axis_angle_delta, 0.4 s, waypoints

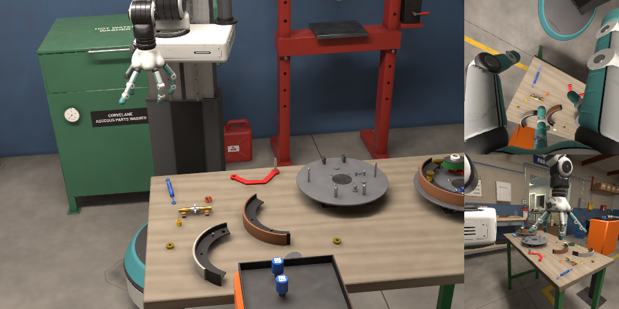R 409 6 282, 0 -1 -100, 24 97 -1, 109, tips 0 -67 147, 113 -37 129, 36 49 147, -35 48 147, -113 -37 129. Base. Camera 2105 477 1006, -87 -12 -48, -11 99 -4

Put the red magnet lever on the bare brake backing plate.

position: -5.6 9.6 -1.9; rotation: 0.04 0.01 -1.00 9.9; gripper: 7.9; thumb: 0.0 1.3 -0.1; index: 0.0 0.0 0.0; middle: -1.1 -1.4 -0.3; ring: 1.1 -1.4 -0.3; little: 0.0 0.0 0.0
